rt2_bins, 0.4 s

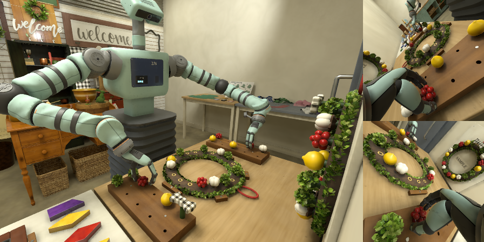R 377 -242 50, 0 0 -100, 81 58 0, 42, tips 13 12 105, 18 67 106, 3 67 106. L 497 307 49, 0 0 -100, -18 98 0, 42, tips 13 -12 104, 18 -66 105, 3 -67 105. Base. Camera 824 -509 396, -68 68 -27, 71 71 0

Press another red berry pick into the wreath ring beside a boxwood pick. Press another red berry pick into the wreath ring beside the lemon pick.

0 128 128 127 128 128 128 201 128 131 128 128 124 128 128 124 128 128 128 127 128 128 128 171 128 125 128 128 132 128 128 132 128 128 128 128
